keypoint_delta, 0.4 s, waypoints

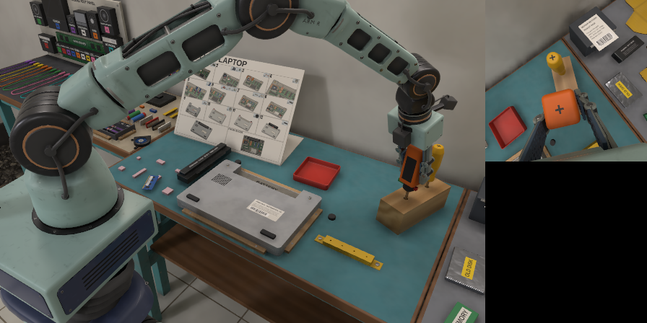R 402 552 761, 29 93 21, 56 1 -83, 41. Base. Camera 709, -1 56 83, 100 2 0

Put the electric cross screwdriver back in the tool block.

R500504500505500492495500508 B500500500
